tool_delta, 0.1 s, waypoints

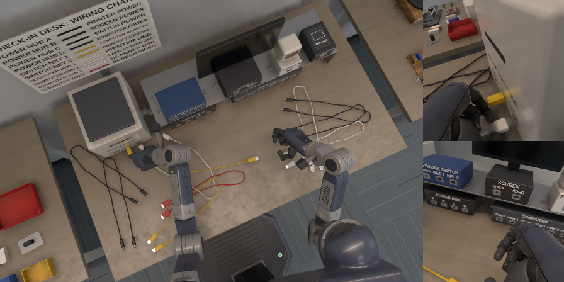R 224 1100 191, -44 88 -16, -34 0 94, 14, tips 17 26 107, 17 67 108, 6 44 74, -10 40 67, -21 39 60. L -255 1219 202, -19 91 38, 91 2 41, 5, tips 17 -32 107, 18 -60 109, 7 -46 62, -10 -44 55, -22 -42 50. Base. Camera 1996, 0 98 19, 100 0 0

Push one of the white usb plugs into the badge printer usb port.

R500501500500499501501t500500500i500500500m500500501r500500500l500500500 L503501500500500500495t501486492i503515490m500500500r500500500l500500499 B500500500
